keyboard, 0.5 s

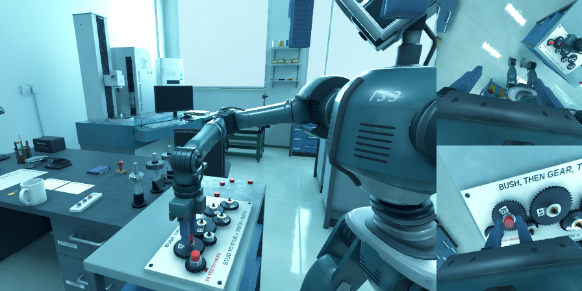R -78 389 538, 0 100 -1, 30 1 95, 29. L 92 -47 203, 0 100 0, -15 0 99, 110. Base. Camera 445, 0 26 97, 100 0 0

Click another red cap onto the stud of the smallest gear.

R> a15 r19 w64 e1 z8
